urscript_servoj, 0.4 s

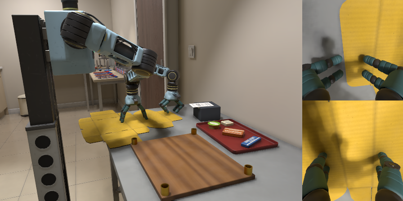R joints 65 -9 -107 78 67 -73 -85, 317 121 14, 0 0 -100, -100 1 0, 112, tips 19 -67 131, 19 67 131, -19 67 130, -19 -67 131. L joints 64 16 -87 48 76 -74 37, 545 142 8, -9 0 -100, -100 -4 9, 40, tips 19 28 112, 19 -28 113, -19 -28 113, -19 28 113. Torso joints 767. Base. Camera 58 -1046 401, 29 93 -24, 95 -30 -4
servoj([1.1296, -0.1491, -1.8725, 1.3619, 1.1708, -1.2724, -1.4915]) # right
rq_move(0) # right
set_thumb([0.019, -0.067, 0.131]) # right
set_index([0.019, 0.067, 0.131]) # right
set_middle([-0.019, 0.067, 0.130]) # right
set_ring([-0.019, -0.067, 0.131]) # right
servoj([1.1177, 0.2713, -1.5244, 0.8449, 1.3346, -1.2981, 0.6371]) # left
rq_move(164) # left
set_thumb([0.019, 0.028, 0.112]) # left
set_index([0.019, -0.028, 0.113]) # left
set_middle([-0.019, -0.028, 0.113]) # left
set_ring([-0.019, 0.028, 0.113]) # left
set_torso([0.767])
set_base([0.000, 0.000, 0.0000])

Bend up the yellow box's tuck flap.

servoj([1.1295, -0.1615, -1.8950, 1.3320, 1.1825, -1.2473, -1.4887]) # right
rq_move(20) # right
set_thumb([0.020, -0.061, 0.133]) # right
set_middle([-0.019, 0.065, 0.131]) # right
set_ring([-0.019, -0.062, 0.133]) # right
servoj([1.0920, 0.2882, -1.5187, 0.8266, 1.3327, -1.2721, 0.6462]) # left
set_thumb([0.019, 0.028, 0.113]) # left
set_index([0.019, -0.029, 0.113]) # left
set_middle([-0.019, -0.029, 0.113]) # left
set_ring([-0.019, 0.029, 0.114]) # left
set_torso([0.766])
